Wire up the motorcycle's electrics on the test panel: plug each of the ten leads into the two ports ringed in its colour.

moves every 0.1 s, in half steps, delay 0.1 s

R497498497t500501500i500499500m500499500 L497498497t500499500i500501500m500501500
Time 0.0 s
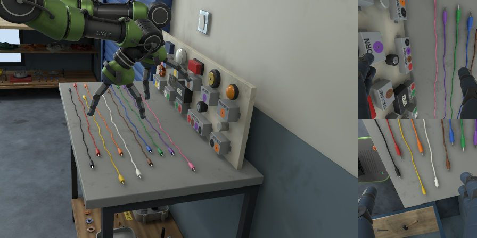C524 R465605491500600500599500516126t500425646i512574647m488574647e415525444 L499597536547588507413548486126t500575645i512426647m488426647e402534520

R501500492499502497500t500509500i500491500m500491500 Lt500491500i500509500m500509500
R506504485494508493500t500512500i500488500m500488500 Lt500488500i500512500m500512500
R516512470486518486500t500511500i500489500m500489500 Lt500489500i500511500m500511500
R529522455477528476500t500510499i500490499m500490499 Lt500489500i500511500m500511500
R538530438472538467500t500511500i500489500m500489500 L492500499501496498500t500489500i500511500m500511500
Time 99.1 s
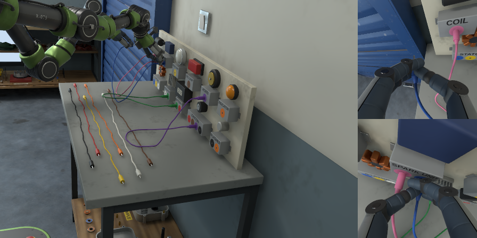C524 R488603641561578515559467426000t500497640i512494642m488512646e424552543 L450596678557557559544540419000t500503641i512502645m488486648e371611604

hold
hold
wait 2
R498498495500500500500
hold
hold
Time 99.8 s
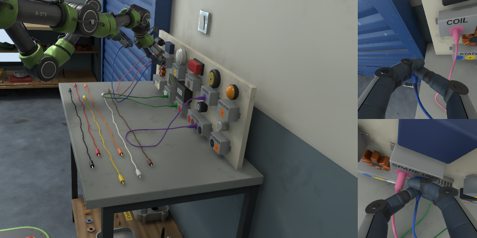C524 R488603641561578514559467426000t500497640i512494642m488512646e424550543 L450596678557557559544540419000t500503641i512502645m488486648e371611604

hold
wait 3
Rt500524482i500483487 Lt500491495i500507496
Rt500517489i500488492m500478490 Lt500490494
R500498496t500504497i500498498m500493498 Li500508495
R501498496501500498500t500497500i500503501m500501500
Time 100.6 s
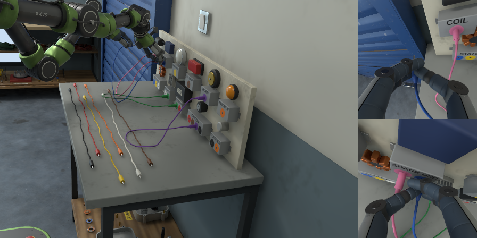C524 R488603641561578514559467426000t500497640i512495642m488512646e424550543 L450596678557557559544540419000t500503641i512502644m488486648e371611604

Rt500496500i500503500m500502500
R501498496t500494500i500504500m500503500
Rt500492501i500507501m500504500
Rt500488503i500519503m500506500
Rt500487505i500521505 L497496497
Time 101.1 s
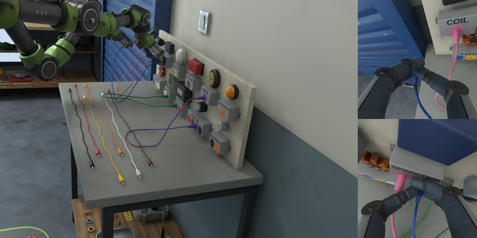C524 R489603642562578514559467426000t500493639i512498642m488516647e424549544 L450596678557557559544540419000t500503641i512502644m488486648e371611604

Rt500490505i500521505m500501500
Rt500490505i500520505m500498500
R500498494t500490505i500519505 L501500498
R491490490t500489505i500519505 L505500493
R478478485i500520505 L509498484500502500500
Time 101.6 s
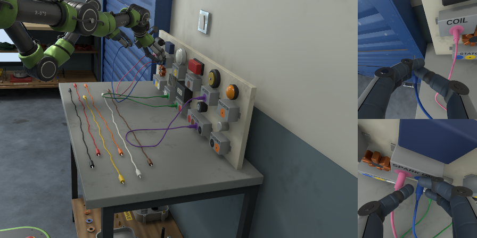C524 R488602641561578514559467426011t500486643i512510644m488519647e424549544 L449596678557557559544540420000t500503641i512502644m488486648e371611604

R455468471t500489504i500519504 L513498473500504500500
R435462459 L514498465
R419462439t500498500i500498500 L515498457501506498500
R413468409t500505498i500490499 L520504450501510498500
R415478380t500506498i500489498 L524512445500516500500
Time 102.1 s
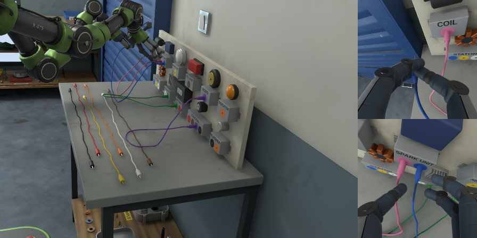C524 R480597636561578515559467426032t500475648i512529648m488518647e419569539 L452596674558557558542540419000t500503641i512502644m488486648e371612602

R440492349500506500500t500505498 L530524447500520500500
R471502329499512497500 L534534453500522500500
R501510320497526497500 L534546464500524500500
R520514321494538493500i500499500 L532556474500526500500
R528514328493552491500 L527562485500526500500
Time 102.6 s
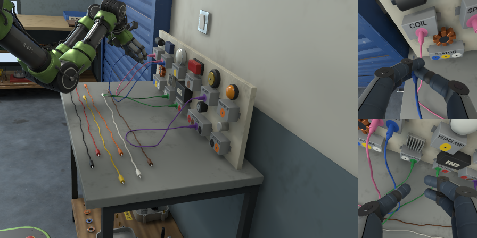C524 R470596605563577510553467422020t500481645i512519647m488518647e411597520 L459602663566557549530540413000t500503641i512502644m488486648e371614598

R530514338494560489500 L525566493500524500500
R531512347494566489500 L522568500500522500500
R530512355494570487500 L523570503500518500500
R530512361493572486500 L523572507500514500500
R529512363493574486500 L525574508t500490496
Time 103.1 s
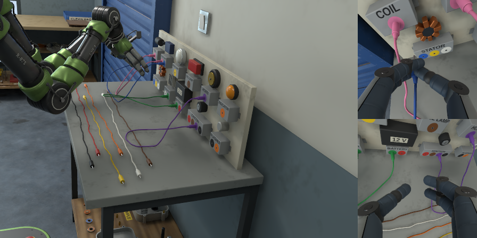C524 R476598573567572480515461409020t500481645i512518647m488518647e408606509 L464616663573557538516540410000t500503641i512502644m488486648e370614597

R530512366493574486500 L525572508
R529512367493574486500 L525570508
R529510367493574486500 L525560508
R531512364493574486500 L525548508
R532516360493570486500 L523530507
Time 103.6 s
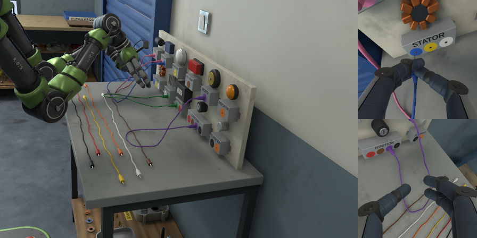C524 R481601549556565449471458414020t500481645i512518647m488518647e408609504 L469629664574557536514540409000t500503642i512502644m488486648e371614597

R535522354493568486500 L519516506
R533544352494562487500
R533566354494556487500
R528598365496544490500 L501498498
R524618380496532494500
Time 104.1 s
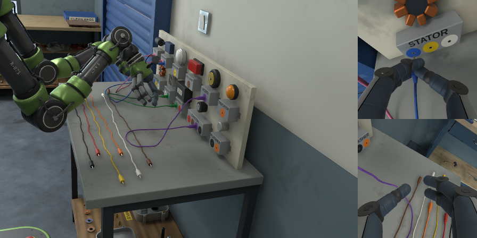C524 R487607520532559426433459439020t500481645i512518647m488518647e410613495 L473634666574557536514540409000t500503642i512502644m488486648e373613598

R517624403
R513614425
R507590449501502498500
R505562465
R502536479
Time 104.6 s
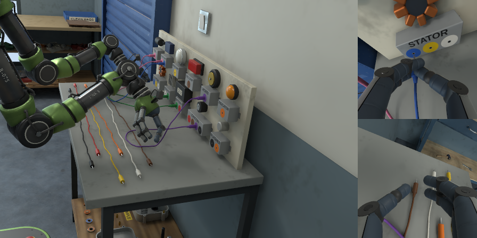C524 R491631500522557421424460450020t500481645i512518647m488518647e403619481 L473634666574557536514540409000t500503642i512502644m488486648e373613599

hold
hold
hold
hold
L501498498499496502500
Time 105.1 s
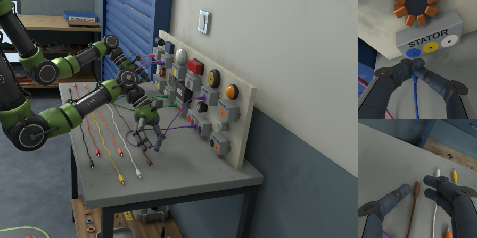C524 R491634499523557421424460450020t500481645i512518647m488518647e402620480 L473634666574557536514540409000t500503642i512502644m488486648e373613599

L503500497499490504500
L508500497498486506500
L508498497497484507500
L509498499
L510496502499492504500
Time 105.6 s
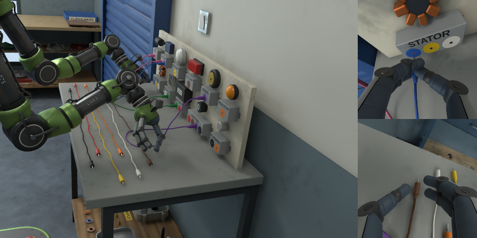C524 R491634499523557421424460449020t500481645i512518647m488518647e402620480 L474634666570559540518539410000t500503642i512502644m488486648e374613598

L510498502
L510498502
hold
hold
hold
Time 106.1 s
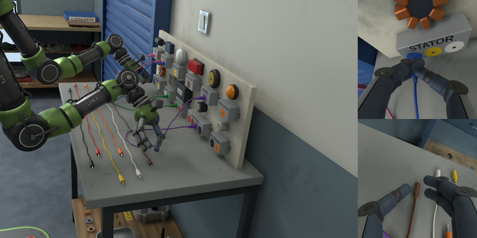C524 R491634499523557421424460449020t500481645i512518647m488518647e402620480 L476634667567561542521539410000t500503642i512502644m488486648e375612599

L504496500
L508498501
L512498503
L514498503t500487493i500511494m500521491
L516498504t500484491i500513492m500524489
L515498506t500481488i500516490m500526487
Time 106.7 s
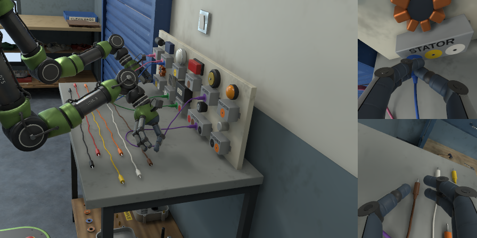C524 R491634499523557421424460449020t500481645i512518647m488518647e402620480 L477634667567561542521539410000t500503641i512503644m488487648e377611599

L517496507t500478485i500518488m500529485
L519496507t500475482i500520486m500532482
L517496507t500474481i500520486m500533482
hold
hold
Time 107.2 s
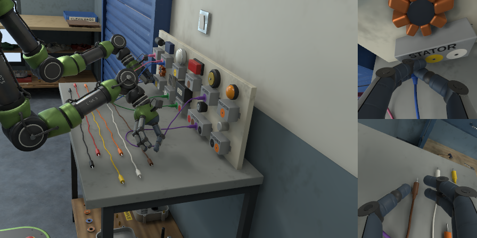C524 R491634498523557421424460449020t500481645i512518647m488518647e402620480 L479634668567561542521539410000t500503641i512505643m488487647e378610600

hold
hold
hold
hold
hold
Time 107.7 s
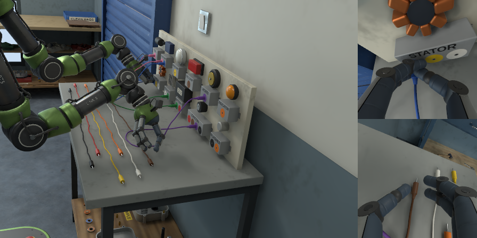C524 R491634498523557421424460449020t500481645i512518647m488518647e402620480 L479634668567562542521539410000t500503641i512505643m488487647e378610600

hold
hold
hold
hold
L502496501
L494496498
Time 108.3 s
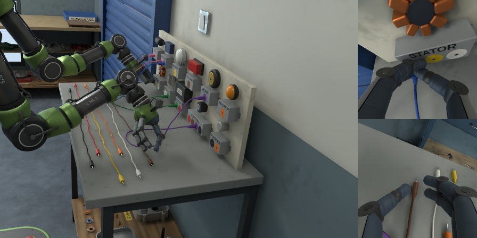C524 R491634498523557421424460449020t500481645i512518647m488518647e402620480 L479634668567562542521539410000t500503641i512505643m488487647e378610600

L493496495
hold
L499496497
L504496500t500476483i500518488m500531483
Lt500481488i500514491m500527486
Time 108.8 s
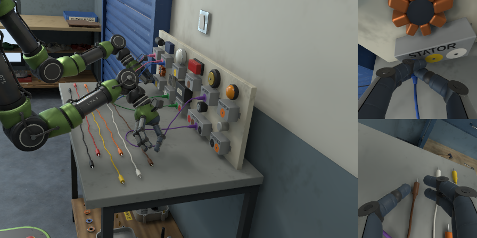C524 R491634499523557421424460450020t500481645i512518647m488518647e402620480 L479634667567561542521539410000t500503641i512505643m488487647e377610600

Lt500485492i500509494m500523489
L504496500t500486492m500522490
Lt500482490i500512492m500525488
Lt500479487i500516490m500527486
Lt500476484i500518488m500530484
Lt500487493i500509494m500516493
L503496499t500501500i500499500m500501500
L495490496t500502500i500498500m500499500
L486478492t500503500i500498500m500497500
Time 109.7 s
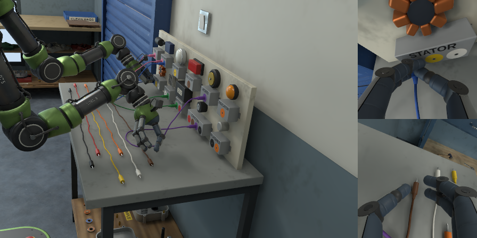C524 R491634499523557421424460449020t500481645i512518647m488518647e402620480 L479634668567561542521539410000t500503641i512503644m488486648e378610600

L463454485t500504501i500496500m500497500
L437420475t500510502i500487501m500493499
L419390465502492501500t500511503i500484502m500497499
L410372460502476501500t500511504i500485503m500500499
L414372457503456499500t500507503i500491502
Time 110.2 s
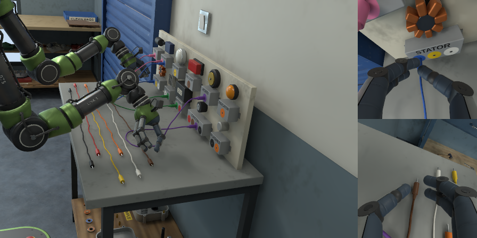C524 R491634499523557421424460450020t500481645i512518647m488518647e402620480 L469621664567561543522539411011t500513643i512490645m488480647e373613597

L422388458503440499500i500494501
L431410457503428499500
L438430456503422499500
L439452452503418497500t500501500
L441474448503418497500
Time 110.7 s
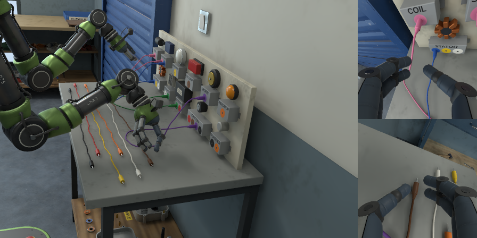C524 R491634498523557421424460449020t500481645i512518647m488518647e402620480 L455603657545560566554541426019t500518645i512482647m488482647e370617589

L444498447503418497500
L448522447503418497500
L455542452503418497500
L459562458503418497500
L467582465503422497500
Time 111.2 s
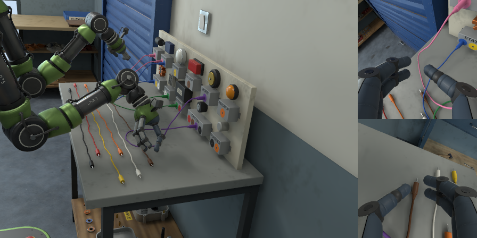C524 R491634498523557421424460449020t500481645i512518647m488518647e402620480 L443605647499558581587541472020t500519645i512482647m488482647e368620577

L473604472504424500500
L480616479504438500500
L486620486503458499500
L489606489501476498500
L490580492
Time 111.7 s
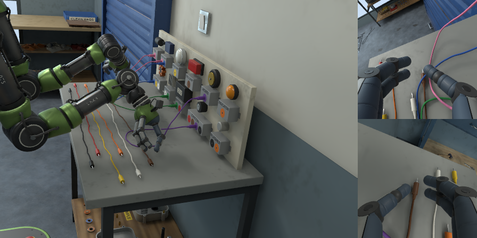C524 R492634498523557421424460449020t500481645i512518647m488518647e402620480 L438626643464557574591540513020t500519645i512482647m488482647e365621573

L494552493
hold
hold
L498502499
hold
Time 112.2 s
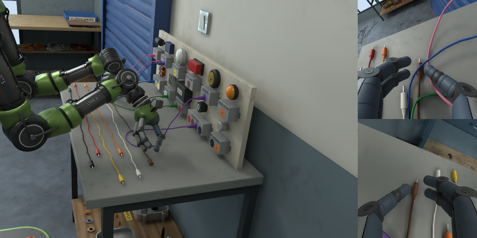C524 R491634498523557421424460449020t500481645i512518647m488518647e402620480 L437635642462557573590540516020t500519645i512482647m488482647e363621572

hold
R500506489
R501516481500502500500
R502528479
R500536483
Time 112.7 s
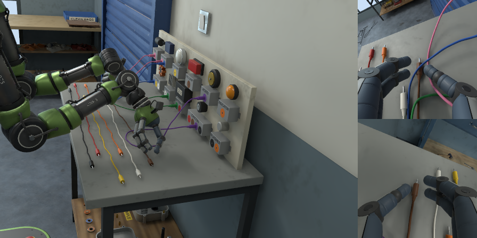C524 R492637496522557421423460450020t500481645i512518647m488518647e401620479 L437635642463557573590540515020t500519645i512482647m488482647e363621572

R500534489
R500526496
R499516497
hold
hold
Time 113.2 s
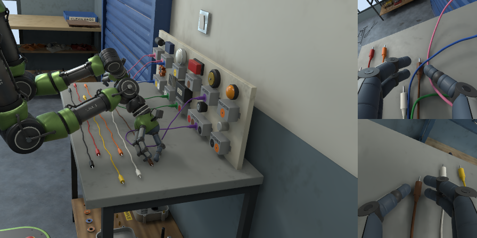C524 R492642495522557421423460450019t500481645i512518647m488518647e400620478 L437635642463557573590540515020t500519645i512482647m488482647e363621572

hold
R496506499500500504500t500504500i500495500m500495500
R494510500500500506500
R494512500496500509500t500504501i500495500m500495500
R494514498496500511500t500503501i500495500m500495500
R494514498495500513500t500503501i500495500m500495500
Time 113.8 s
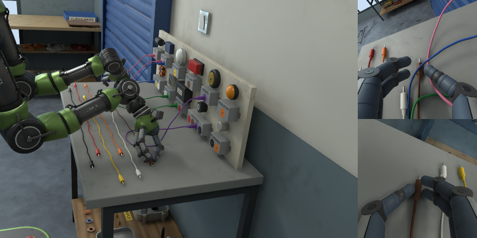C524 R492642496520556420425457451006t500489644i512512647m488513647e401620478 L437635642463557573590540515020t500519645i512482647m488482647e363621572

R495516496496500516500t500497501i500495500m500499500
R495514496496500516500i500495500
R495514496496500516500i500495500
Rt500503499i500495498m500491497
Rt500517492i500486492m500480491
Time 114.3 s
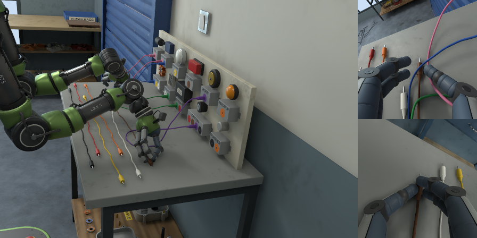C524 R492643496516555418428449452000t500493643i512505646m488514647e404619480 L437635642463557573590540515020t500519645i512482647m488482647e363621572

Rt500527482i500477485m500470484
Rt500527480i500477485m500467482
Rt500525482
Ri500481488
R497502492 L499492497
R500494485 L499480497
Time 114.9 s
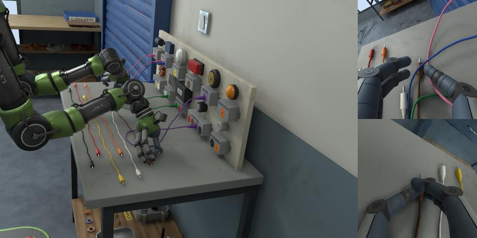C524 R491643496515555418429448452000t500498640i512499643m488514647e404619480 L437635642463557573590540515020t500519645i512482647m488482647e363621572

R506484468 L503458486
R518474445 L509432471
R525470426t500521487i500486491m500470485 L519418447
R531474411t500516491i500490494m500475488 L529418423502502501500
R533480406t500511495i500494497m500479491 L538432399
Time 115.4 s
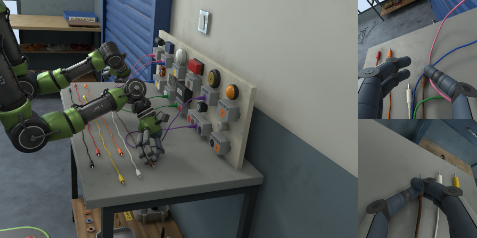C524 R494640487515556418430448452000t500498641i512499643m488514648e404620477 L439624637463557573591540515020t500519645i512482647m488482647e368620572

R535486402t500508497i500496498m500482493 L544450384500502500500
R535490402t500509496 L548470375500502500500
R535490402 L549488371
R536492405 L549506371
R534494404 L549520373500502500500
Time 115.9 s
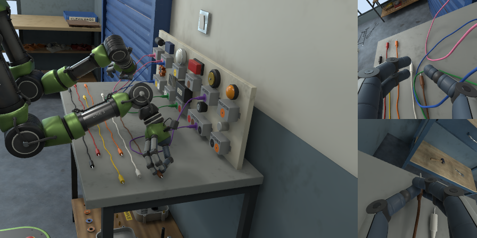C524 R501638469515556418430448452000t500497642i512501644m488513648e404620472 L447617616464556574591540514020t500519645i512482647m488482647e375618568

R534496404 L546538379
R534496404 L543554388
R533498406 L535566406
R531498411 L526572431
R526498424 L516566455
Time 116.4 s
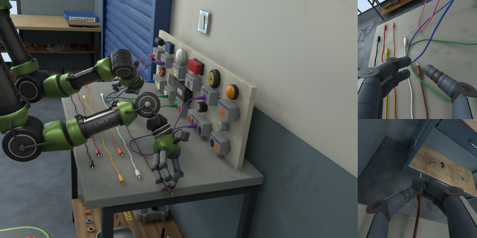C524 R509637448515556418430448452000t500497642i512501644m488513648e407620467 L457626591464556575591540513020t500519645i512482647m488482647e380616559

R519498443 L505554476
R512498464 L502536490
hold
R500498494
Rt500511495i500493497
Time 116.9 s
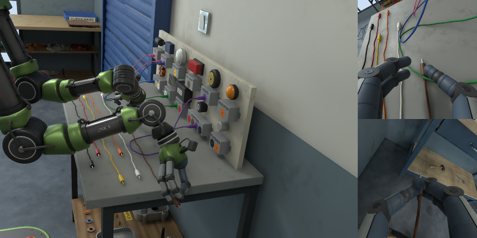C524 R512637439515556418430448452000t500497642i512501644m488513648e409619465 L459635586464556575591540513020t500519645i512482647m488482647e380616558

hold
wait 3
R496498505 L497500503
hold
hold
L497498501
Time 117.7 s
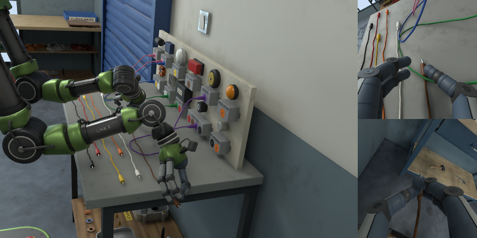C524 R512637439515556418430448452000t500497642i512501644m488514648e408620466 L459635587464556575591540513020t500519645i512482647m488482647e380616559

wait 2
L500492496500502500500
R498498499 L503486486500504500500
R503496488 L514482465500508500500
R509494473 L522484444500510500500
R516496448 L530488424500514500500
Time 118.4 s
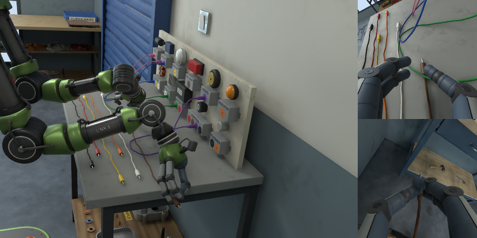C524 R512637438515555418430448452000t500497642i512501644m488514648e409619465 L460633584466556575591540511020t500519645i512482647m488482647e381615557

R525496426 L534492415498516499500
R530498409 L538498410498516499500
R532498403 L537502412500514500500
R532500405 L534508421500512500500
R529498412 L527512433500510500500
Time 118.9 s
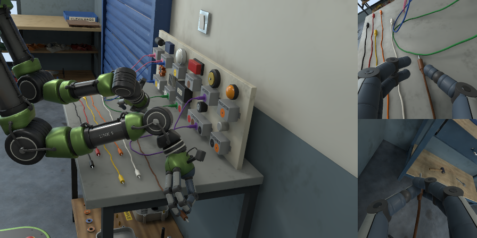C524 R518637423514556418430448452000t500497642i512501644m488514648e414618461 L468632567474556578592540502020t500519645i512482647m488482647e387611550

R521498431 L519512454
R515496452 L509512471
R507498473t500511494i500493496 L503508486
hold
hold
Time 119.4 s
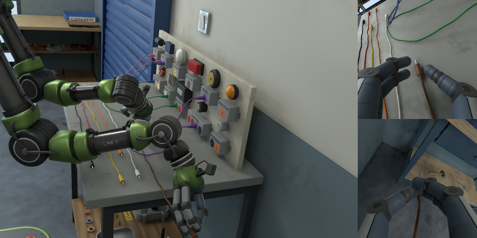C524 R522637411515556418430448452000t500497642i512501644m488514648e417616458 L471635559477556579592540498020t500519645i512482647m488482647e389610547

hold
hold
L494508509
L490518513498500499500
L490530515
L490536513
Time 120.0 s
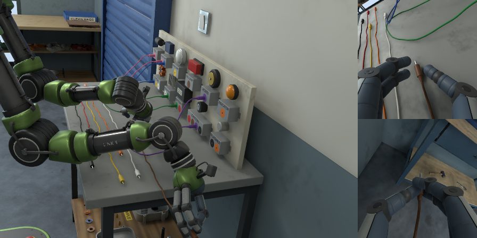C524 R522638410515556418430448452000t500497642i512501644m488514648e417616458 L471636559477556579592540498020t500519645i512482647m488482647e388610547

L493532508
L496524505
L497514501
L497508501
hold
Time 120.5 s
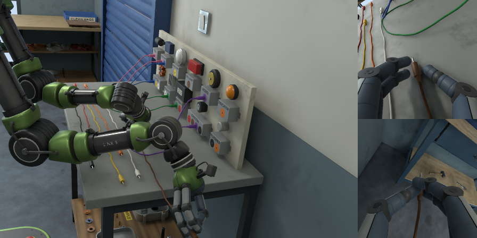C524 R522638410515556418430448452000t500497642i512501644m488514648e417616458 L470642561477557579592540498019t500518645i512482647m488482647e386611549

hold
L496508500499502504500t500498501i500504500m500505500
L494512500497502507500t500497501i500505500
L491514501498500510500t500497501i500505500m500505500
L491516501497500512500t500497501i500505500m500506500
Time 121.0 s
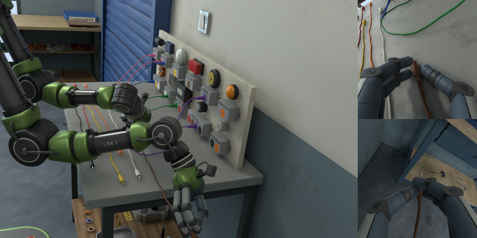C524 R522638410515556418430448452000t500497642i512501644m488514648e417616458 L470642560477557579591541497010t500513644i512485647m488486647e387611548

L491516501497500514500t500498501i500505500m500505500
L490518503496500516500t500504502i500505500m500501500
L492516503496500516500i500505500m500501499
L492516503496498516500i500505500
Lt500498500i500505498m500509497
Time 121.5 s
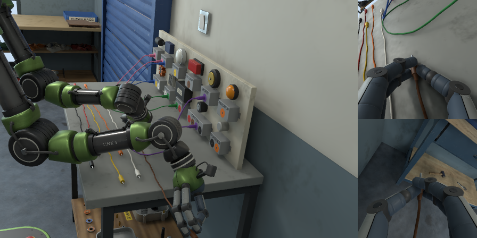C524 R522637410515556418430448452000t500497642i512501644m488514648e417616458 L470643560473556578588548496001t500507643i512492647m488485648e389610548

Lt500485492i500514492m500521491
L490514503498500506500t500475483i500522486m500531484
Lt500474481i500523485m500534482
hold
Lt500476483i500519488m500534482
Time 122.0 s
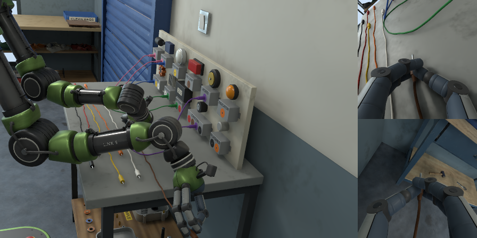C524 R522637410515556418430448452000t500497642i512501644m488514648e417616458 L470644560470555578585552496000t500502640i512501642m488485647e391609548

L491504501
L491492501
R499488504 L493468501499502497500
R497470507 L495434502499506497500
R496438516496498499500 L497406501499516497500t500480487i500514491m500530485
R491400527491496496500 L496396499499528497500t500485491i500510494m500526488
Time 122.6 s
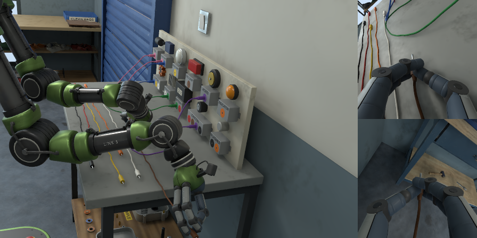C524 R522635411515556418430448452000t500497642i512501644m488514648e418616458 L469638560471556578585552494000t500502640i512501642m488485647e389610548

R487368538486484492500 L494400498500540496500t500490495i500506497m500521491
R483354549481468488500 L494412500498548495500t500493497i500504498m500518493
R477358562482452486500t500515491i500490495m500480492 L494422500498554495500t500489494i500507496m500520491
R472376575488440487500t500518488i500487493m500477490 L494428500498554495500t500491496i500505497m500517493
R468400586494432489500t500521486i500485491m500474488 L496434500498556495500
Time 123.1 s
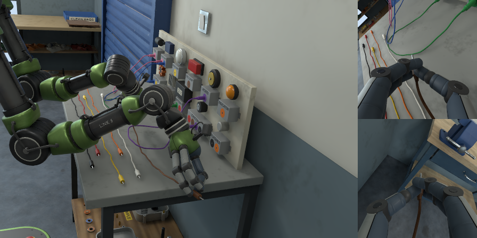C524 R520610420534546418436447444000t500497641i512501644m488514648e414618460 L469620560497558582581549468000t500503641i512499643m488487647e382614550

R466426596501426492500t500523483i500483489m500470485 L497438501498556495500
R466448601505422493500t500526481i500481487m500468483 L501442503499556493500i500506497
R465468604506422496500i500480487m500466482 L503442503499556493500
R465480604506422496500 L509444506499554493500
R467486605506420496500 L513446505498554495500
